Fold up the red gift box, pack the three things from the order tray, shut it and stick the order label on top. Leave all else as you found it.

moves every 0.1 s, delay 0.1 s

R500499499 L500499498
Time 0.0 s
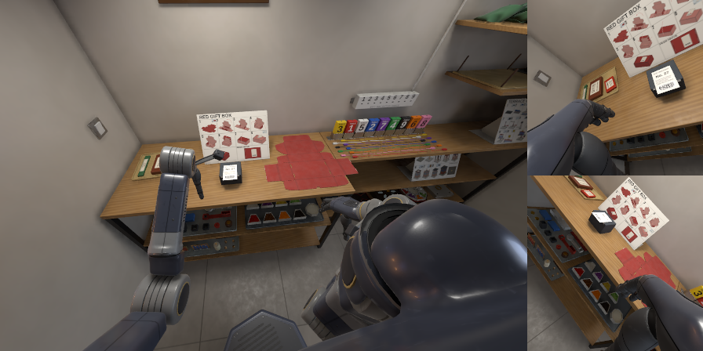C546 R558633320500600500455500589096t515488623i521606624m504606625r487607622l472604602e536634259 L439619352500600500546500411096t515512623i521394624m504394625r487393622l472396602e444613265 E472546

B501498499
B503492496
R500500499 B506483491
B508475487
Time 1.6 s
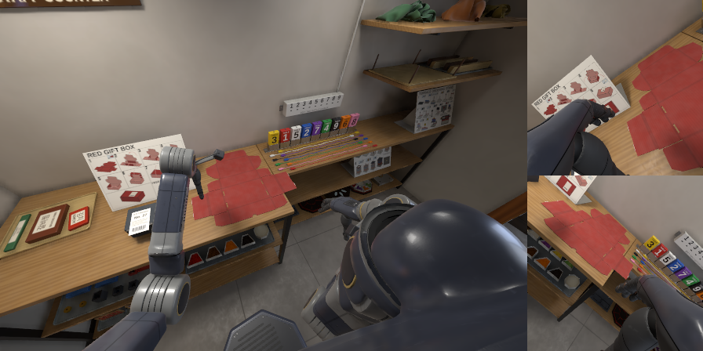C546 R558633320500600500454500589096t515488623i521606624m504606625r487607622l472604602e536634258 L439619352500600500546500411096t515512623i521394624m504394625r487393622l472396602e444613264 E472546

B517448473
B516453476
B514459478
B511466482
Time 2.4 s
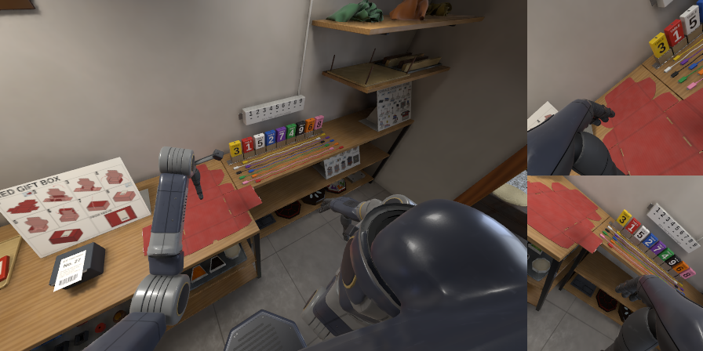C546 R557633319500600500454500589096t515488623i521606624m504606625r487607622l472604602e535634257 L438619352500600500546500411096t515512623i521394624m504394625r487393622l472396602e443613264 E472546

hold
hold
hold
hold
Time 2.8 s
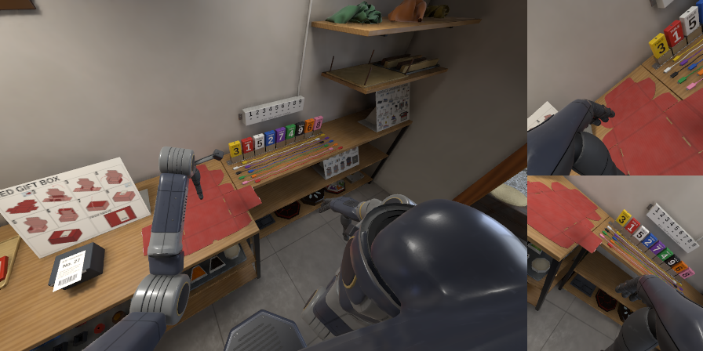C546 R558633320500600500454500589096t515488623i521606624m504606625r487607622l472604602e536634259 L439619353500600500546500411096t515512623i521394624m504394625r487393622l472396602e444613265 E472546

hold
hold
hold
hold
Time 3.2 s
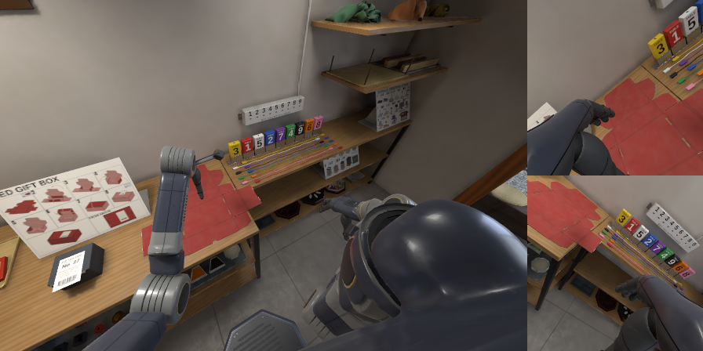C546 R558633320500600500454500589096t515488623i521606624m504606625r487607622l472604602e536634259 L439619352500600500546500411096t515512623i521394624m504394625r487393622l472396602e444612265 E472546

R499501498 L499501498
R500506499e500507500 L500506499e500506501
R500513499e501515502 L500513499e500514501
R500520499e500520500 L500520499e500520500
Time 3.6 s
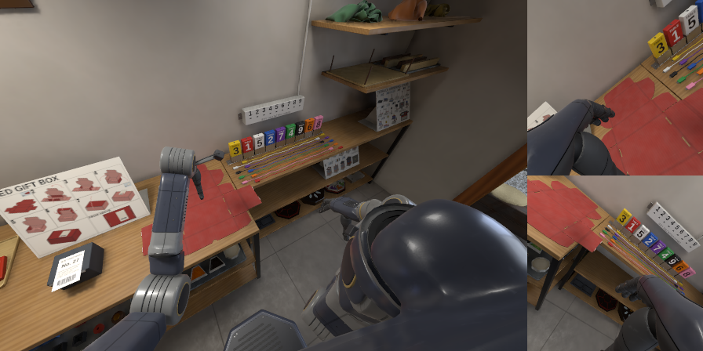C546 R558633320500600500454500589096t515488623i521606624m504606625r487607622l472604602e536634259 L439619353500600500546500411096t515512623i521394624m504394625r487393622l472396602e444613265 E472546

R500525499e498520495 L500525499e500522498
R500524499e498520495 L499525498e500522498
R499520498e500520499 L499521498e500520500
R499519498e500521501 L500518498e500520501
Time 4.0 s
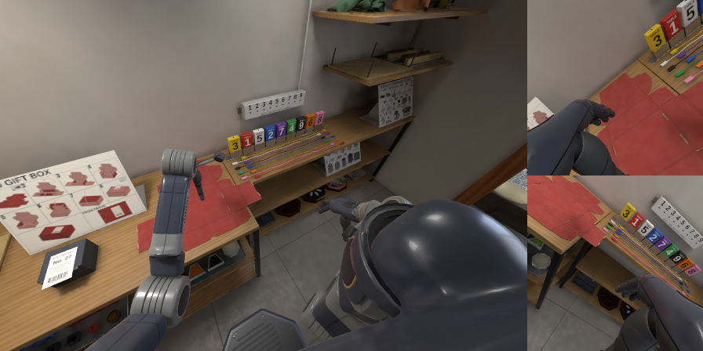C546 R558634320500600500454500589096t515488623i521606624m504606625r487607622l472604602e535632257 L439621353500600500546500411096t515512623i521394624m504394625r487393622l472396602e444612264 E472546

R500520499e500521501 L500519499e500520501
R500520499e500521501 L500520499e499520501
R500520499e500521500 L500521499e499521500
R500519498e500521500 L499520498e500520500
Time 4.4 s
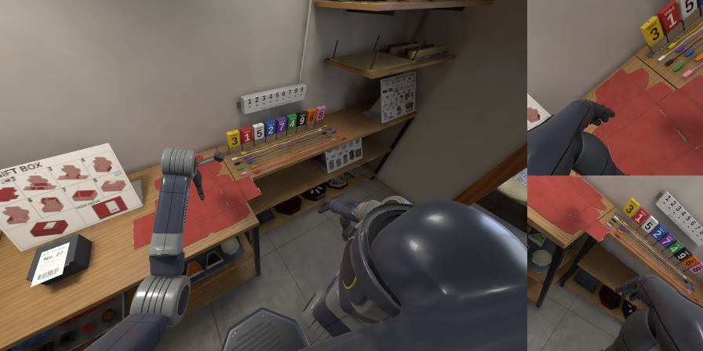C546 R558635320500600500454500589096t515488623i521606624m504606625r487607622l472604602e535634257 L439621353500600500546500411096t515512623i521394624m504394625r487393622l472396602e444613264 E472546

R500516498e501520504 L499515498e500518502
R499509499e503517507 L500508498e500513503
R499502499 L500502499
hold
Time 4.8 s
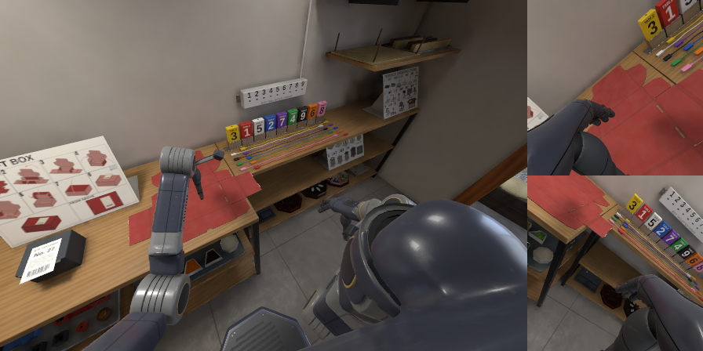C546 R558632320500600500455500589096t515488623i521606624m504606625r487607622l472604602e536634259 L439619352500600500546500411096t515512623i521394624m504394625r487393622l472396602e444612265 E472546

hold
hold
hold
Rt505503501i500503499
Rt534524502i501513494m500508499r500503499
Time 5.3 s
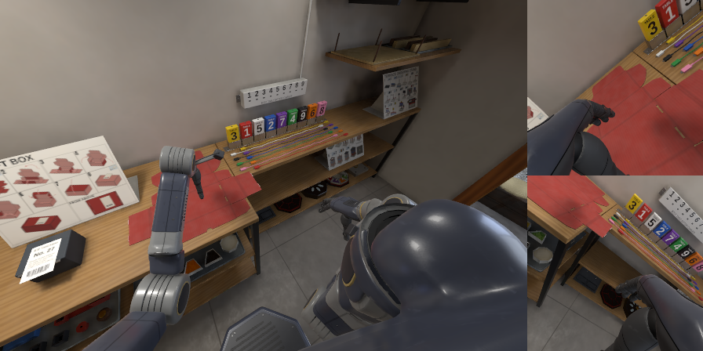C546 R558633320500600500455500589096t515488623i521606624m504606625r487607622l472604602e536634259 L439619353500600500546500411096t515512623i521394624m504394625r487393622l472396602e444612265 E472546

Rt557554489i503522488m500522494r499512496l498504497
Rt553580469i505532477m500535486r497525488l494507495
Rt515588454i504526479m500532484r496528484l491513489
Rt485566461i503514487m501521486r497519486l490516486
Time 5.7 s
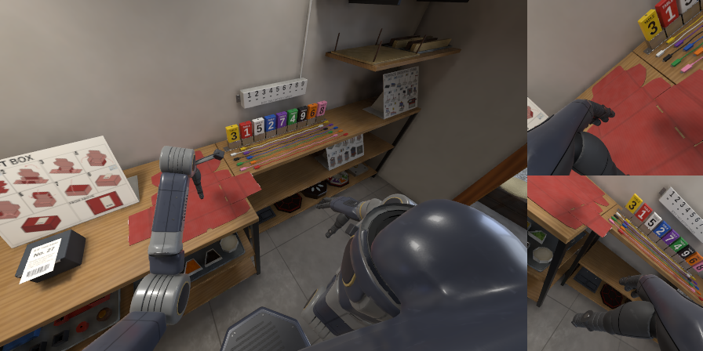C546 R558633320500600500455500589057t580567597i525638604m504641613r485631611l467609599e536634259 L439619353500600500546500411096t515512623i521394624m504394625r487393622l472396602e444612265 E472546

Ri501504495m501512489r498510491l494511489
Rt488512493i501503496m500507493r499507493l497506493
Rt493504498i500502497m500504496r499506493l499503496
R490499507t496502500l498505494 L487502495
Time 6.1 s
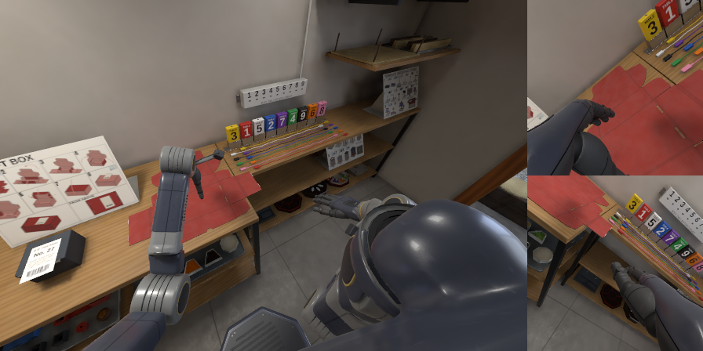C546 R558633320500600500455500589031t559602576i527643598m504653602r483642601l462618591e536634259 L439619353500600500546500411096t515512623i521394624m504394625r487393622l472396602e444612265 E472546

R472500521498500499500t497502499l499504495 L464506490498500499500
R459500531497500498500 L447509487497499498500
R455499534497499498500 L442511486497499498500
R456499534498500498500t500500499r500500501l499502497 L443511485497500498500
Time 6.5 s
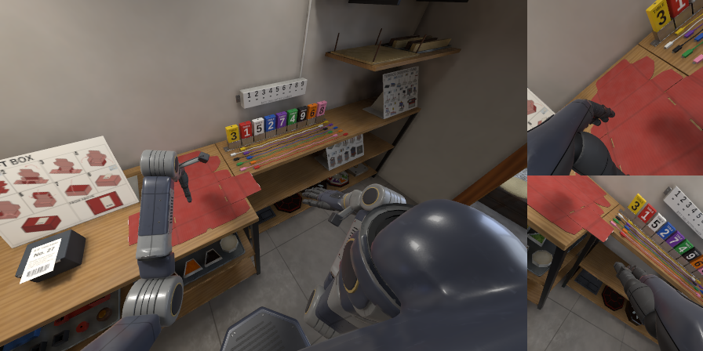C546 R545633330502600496454504589029t556604575i526643597m504653602r482644597l461620589e538634263 L422622349502600497546496411096t515512623i521394624m504394625r487393622l472396602e437614263 E472546

R457499533498500498500t501500500 L444510485497500498500
R456500533498500499500t501500500 L445509485497499499500
R456500534498500499500 L444509486497499499500
R456499534498499499500t499500500 L445512487497500498500
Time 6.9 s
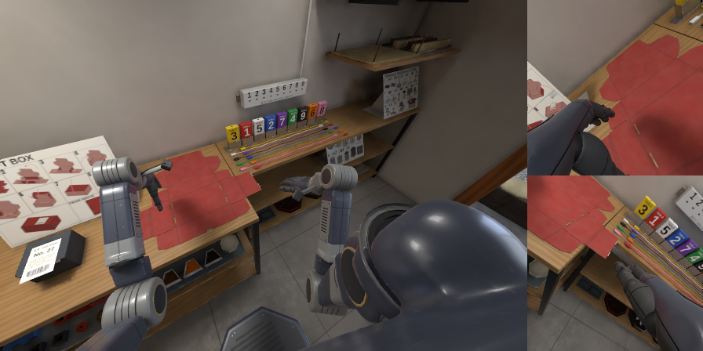C546 R527633345504600491454510588030t557604574i526643597m504653602r482644598l460620589e538632275 L398627343504600492546491412096t515512623i521394624m504394625r487393622l472396602e428613261 E472546

R456499534498499499500r500500499 L447518489498499498500
R457500534498500499500 L457523494498499499500
R457500533498500499500 L471530499
R457499534498500499500r500501500 L484534505
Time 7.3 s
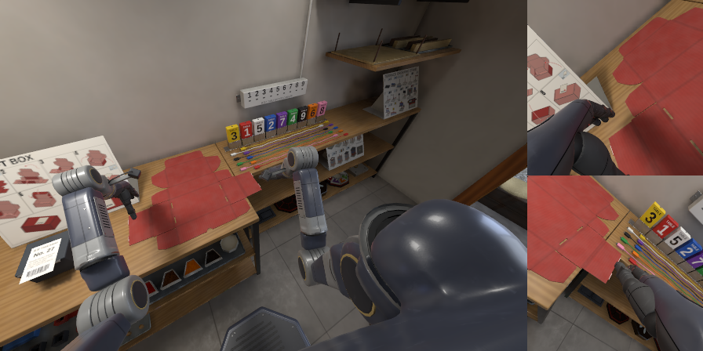C546 R508633361507599487454515587029t555604574i526643597m504653602r482644597l460620589e534627291 L377636340507599488547486413096t515512623i521394624m504394625r487393622l472396602e421611261 E472546

R458500534498500498500 L492537508
R459504533498500499500 L496528507
R461510532498500499500 L499513503
R469517527
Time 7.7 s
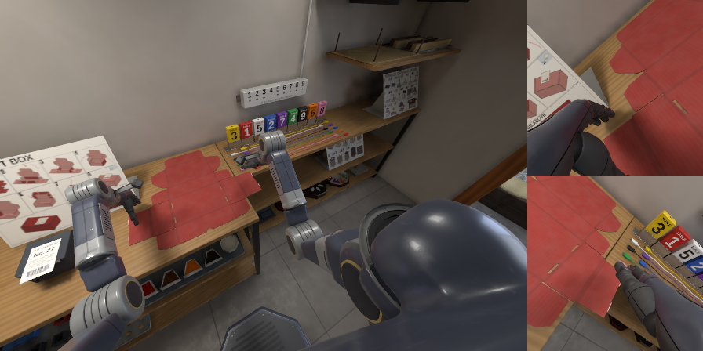C546 R490635375509598482454520587029t555604574i526643597m504653602r482645597l460620589e526618304 L374649343507599487547486413096t515512623i521394624m504394625r487393622l472396602e420611260 E472546

R480525520500500500500
R489532514
R494535511
R497528506
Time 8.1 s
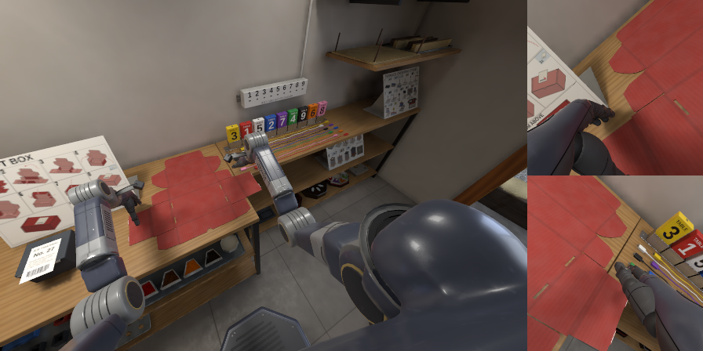C546 R481646384511598481454522586029t555604574i526643597m504653602r482645598l460620588e523615307 L374649343507599488547486413096t515512623i521394624m504394625r487393622l472396602e420611260 E472546

R500514502
hold
hold
hold
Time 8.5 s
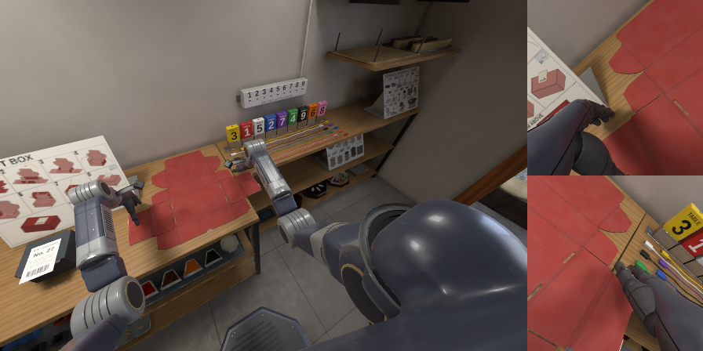C546 R481652386510598481454521586029t555604574i526643597m504653602r482645598l460620588e523616306 L374649343507599488547486413096t515512623i521394624m504394625r487393622l472396602e420611260 E472546

hold
hold
L501499498
Rl500502497
hold
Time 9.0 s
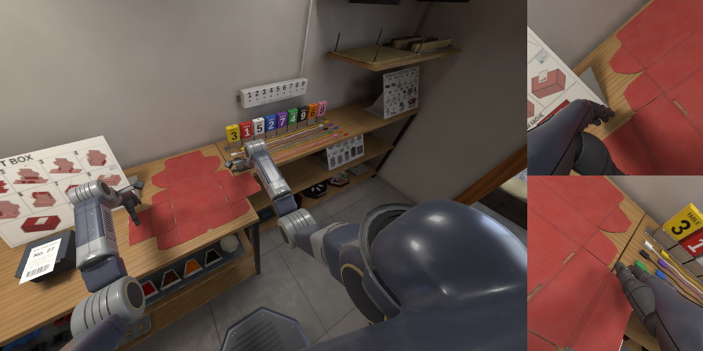C546 R481652386510598482454521586029t555604574i526643597m504653602r482645598l461621588e523616306 L374649343507599488547486413096t515512623i521394624m504394625r487393622l472396602e420611260 E472546

hold
R498506498 L497505499
R496513498 L495511500
R497514498 L496508500
R499510499
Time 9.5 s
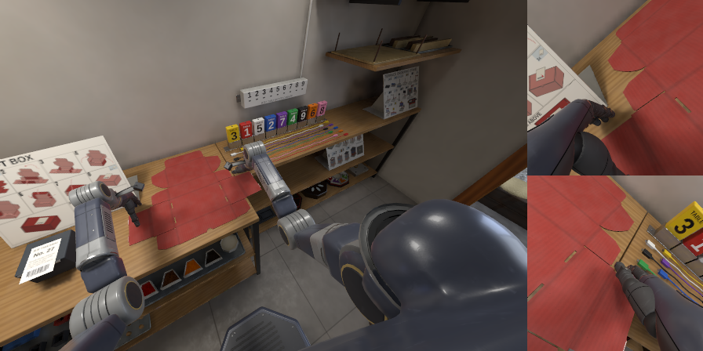C546 R480656385510598482454521586029t555604574i526643597m504653602r482645598l461620588e523616305 L372652343507599488547486413096t515512623i521394624m504394625r487393622l472396602e420611260 E472546

R500508499
R501508499 L501499498
Rr500501499
Rr500501499
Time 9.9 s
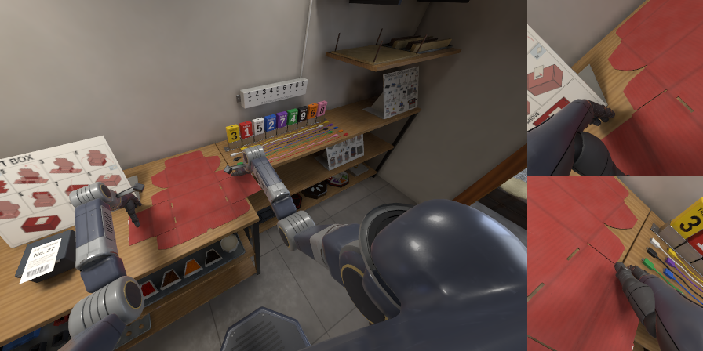C546 R479659386510598482454520586030t555604574i526643597m505654601r482645597l461620588e523617305 L372652343507599488547486413096t515512623i521394624m504394625r487393622l472396602e420611260 E472546

R501501499m498498502r500499500
hold
R501501499 L501500499
R501502499m498498503 L501505499
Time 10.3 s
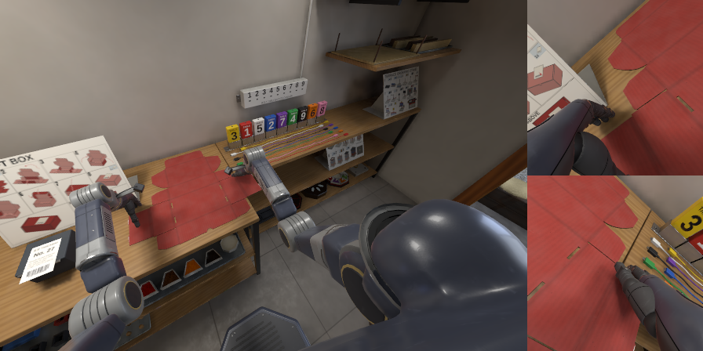C546 R479659385510598483454520586030t555604574i526643597m505654600r482644598l461620588e523617305 L372652343507599488547486413096t515512623i521394624m504394625r487393622l472396602e420611260 E472546

R502503498 L501510499
R503503497 L502509497
R503503496m498497504 L502505496
R505502493 L504502494
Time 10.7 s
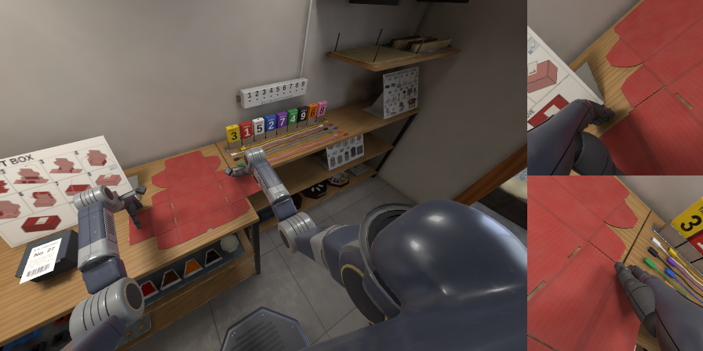C546 R480660385509598483454519586031t555604574i526643597m505656599r482645597l461621588e524618304 L372656342506599488547486413096t515512623i521394624m504393625r487393622l472396602e420612259 E472546

R506502490m498495506 L506502490
R508502487 L508501487
R510501484m500494507 L509501484m500503501
R512502479m501494506 L511501480
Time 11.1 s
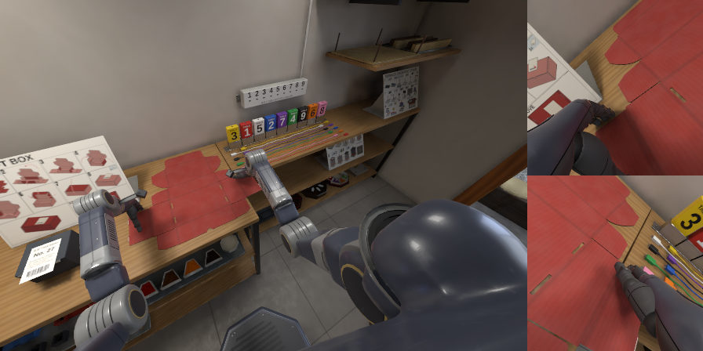C546 R482660381509598484454519587031t555604574i527643597m503656599r482645597l461621588e526621300 L375656338506599489547487413096t515512623i521394624m504392625r487393622l472396602e423616255 E472546

R513502476m501494506 L512501477m500503501
R513502475m501494506 L513501476
R513502476m501495506 L513501476m500503501
R513500477 L513501476
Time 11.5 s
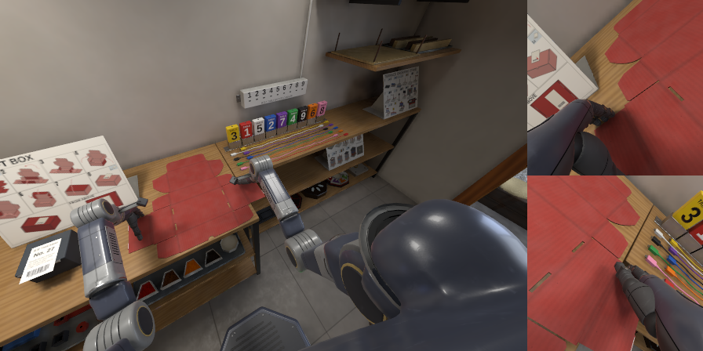C546 R487660372509598483454519587029t555604574i526643597m503651604r482645597l461621588e529627291 L379656329506599489547488413096t515512623i521394624m504393625r487393622l472396602e427623247 E472546

R513500477m501497503 L513501476m500503500
R513500477m501498502 L513502476
R513500477m501499501 L513502476m500503500
R513500477 L514501476
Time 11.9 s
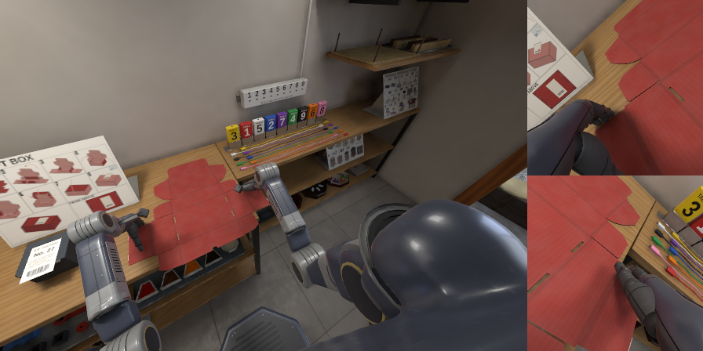C546 R492660362510598483454520587028t555604574i526643597m504651605r482645597l461621588e533630282 L385656320506599489547488413096t515512623i521394624m504394625r487393622l472396602e432628239 E472546

R513500477i501500500m501500500 L514501476
R513500477m500501499 L513501476m500502501
R512500478 L512501477
R509500484m500501499 L509501483
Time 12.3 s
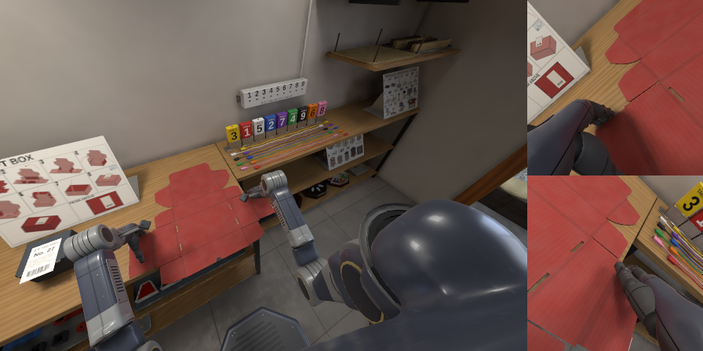C546 R497660352510598482454520587029t555604574i527644596m505652604r482645597l461621588e536633273 L390656310506599489547487413096t515512623i521394624m504394625r487393622l472396602e437631231 E472546

R505500490m500501499 L506501488
R502500495m500501499
R501500498i500500501
hold
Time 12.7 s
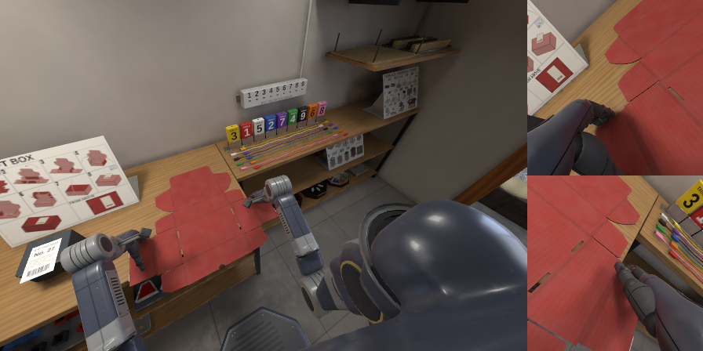C546 R499660349510598482454520586030t555604574i527644596m505653602r482645597l461621588e537633271 L392656306506599489547487413096t515512623i521394624m504394625r487393622l472396602e438632229 E472546

R500500499l500499500 Lm501502501
R499498498i499498503 L500498499
R496487491500499500500i499497504 L495481501499499499500
R491476481501497501500l499504495 L488464505500495497500m500501500
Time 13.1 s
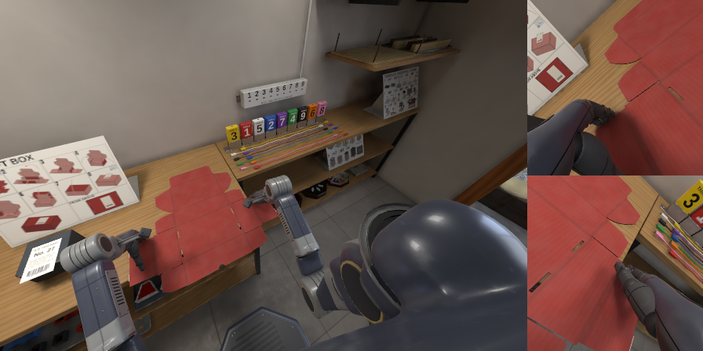C546 R499659348510598482454521586030t555604574i527643597m505653602r482645597l461619590e537633271 L392655306507599488547486413096t515512623i521394624m504395626r487393622l472396602e437631231 E472546

R488482467502496502500i500501499 L485466512500485491500m500499499
R488495456502495502500i500500499l499504495 L485479517500476486500m499498499
R487502451503495502500 L487489519500472483500
R487503450503494502500i500501498 L488494519500471483500
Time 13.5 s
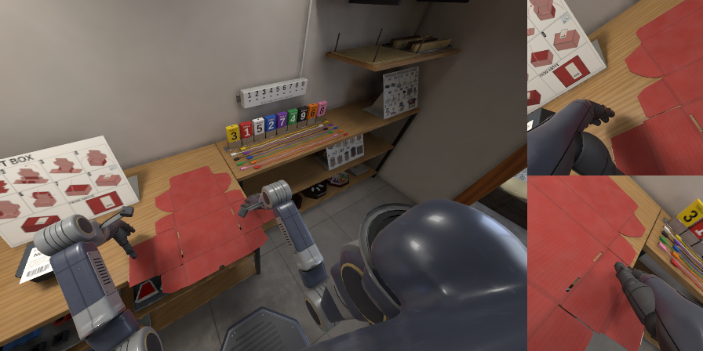C546 R494654333508599486448516584029t555604574i526642599m505653602r482645597l461620588e541634258 L386643312524597492565478428096t515512623i521394624m504394625r487393622l472396602e430625244 E472546

R487503450502494502500 L488496519500470483500
R487503451502495502500 L489496518501470483500
R487503451502495502500 L489496518501470484500
R487503451502495502500 L490496518500470484500
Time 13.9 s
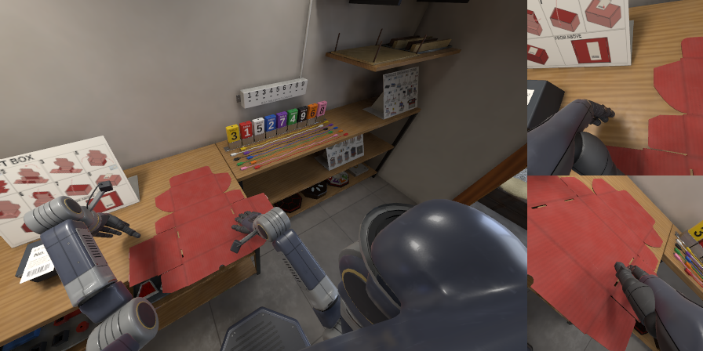C546 R487655312506599491441511580030t555604574i526643597m505653602r482645597l461620588e551630242 L382641321549587509582457462096t515512623i521394624m504394625r487393622l472396602e426618255 E472546

R487503451503495502500 L490496518500471483500
R487504451503495502500 L490497517500471483500
R487508456502495502500 L490497517500470484500
R487512463501496501500 L491496517501470484500
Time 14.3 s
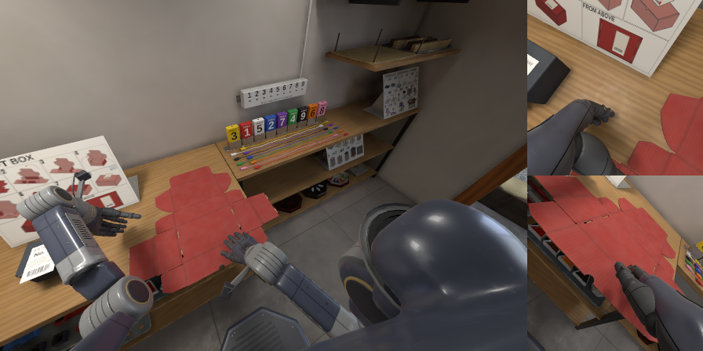C546 R481657291504600496435506576030t555604574i526643597m505653602r482645597l461620588e562625234 L378639331561572533577436498096t515512623i521394624m504394625r487393622l472396602e422609263 E472546

R489516475 L492496518501470484500
R493518486 L492497518500470483500
R497517494 L493497518500470483500
R499514497 L493497518501471483500
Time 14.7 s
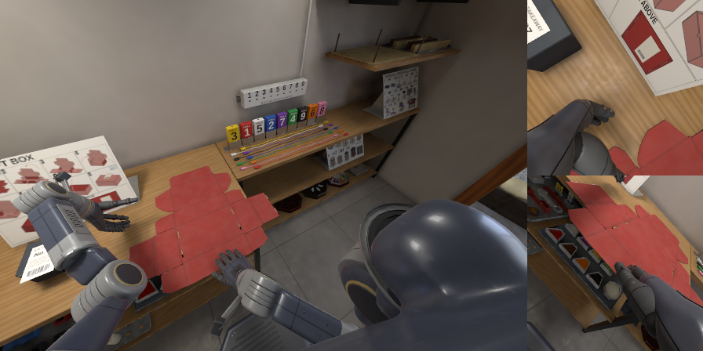C546 R477664282504600497433505574030t555604574i526643597m504654601r482645597l461620588e564624233 L374637340556557561551419528096t515512623i521394624m504394625r487393622l472396602e420602269 E472546

R501509499 L494502520506475482500
R501503499 L494508522514481481500
Rm501498502 L496516522522490481500
L499520521526497484500
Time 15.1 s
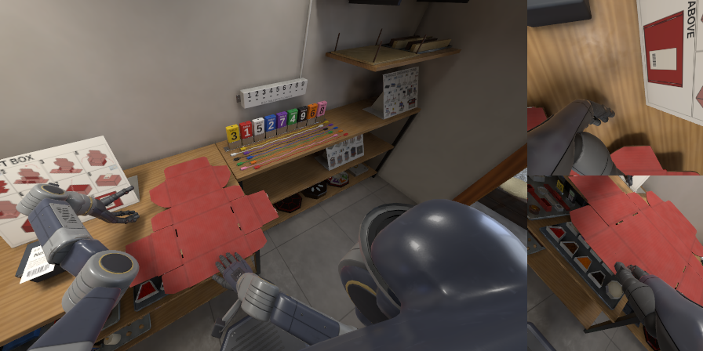C546 R476667282503600497433505574030t555604574i526643597m504655600r482645597l461621588e564624233 L371639351546532583516405527096t515512623i521394624m504394625r487393622l472396602e416599269 E472546

Rm501497503 L511513520520499490500
L524504520511499495500
L531501520506500498500
Rm501498503 L530499517506500499500
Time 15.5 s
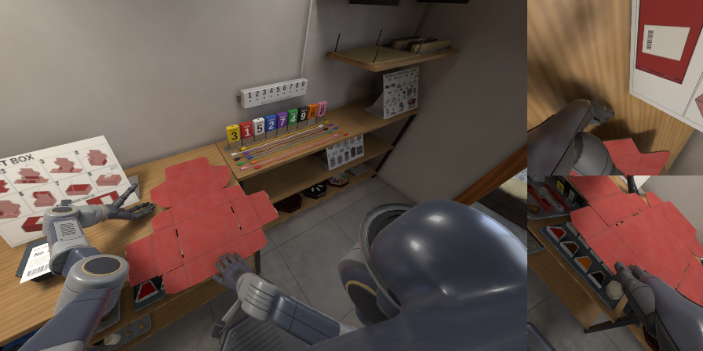C546 R477667282504600497433505574030t555604574i526643597m504653601r482645597l461621588e564624233 L378643360547503588501400503096t515512623i521394624m504394625r487393622l472396602e418600269 E472546

L520490506510500500500
R500499500 L509483494513500501500
R500489506500497500500 L502487492509500501500
R499478513500495500500m499498501
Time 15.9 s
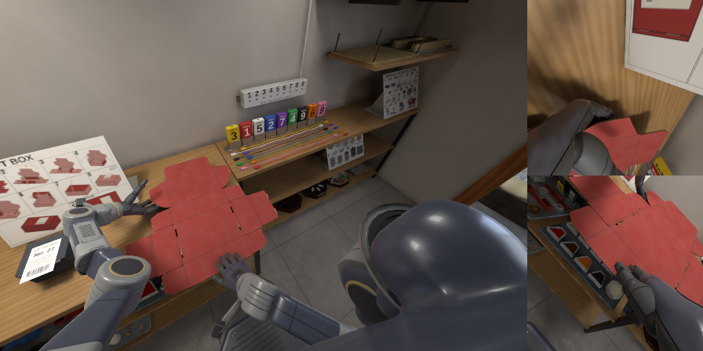C546 R477666282504600496432505574029t555604574i526643597m505653603r482645597l461621588e564624233 L384638362547491588501401489096t515512623i521394624m504394625r487393622l472396602e426605268 E472546

R496475519500494500500m499500499
R493479525500493500500m499502498
R488486532500492501500
R484493539501493502500m500501499
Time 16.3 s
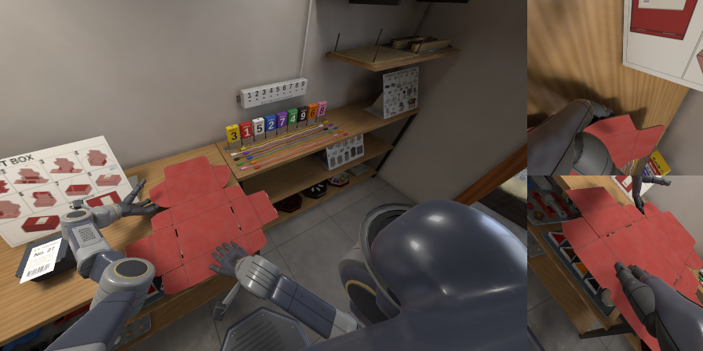C546 R473656294503600497424505565030t555604574i526643597m504653602r482645597l461621588e555629242 L384638362547490588501401488096t515512623i521394624m504394625r487393622l472395602e426605268 E472546

R482497542502493502500
R481499542502493502500
R482502540501494502500
R485505535501495502500
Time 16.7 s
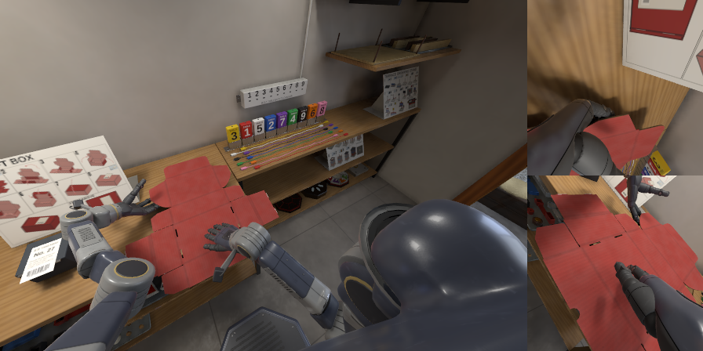C546 R466656310502600499418502558030t555604574i526643597m504653602r482645597l461621588e544633256 L384638361547490588501401488096t515512623i521394624m504394625r487393622l472395602e426605268 E472546

R491512522501496502500
R497519509
R502522500l500499500
R505521497
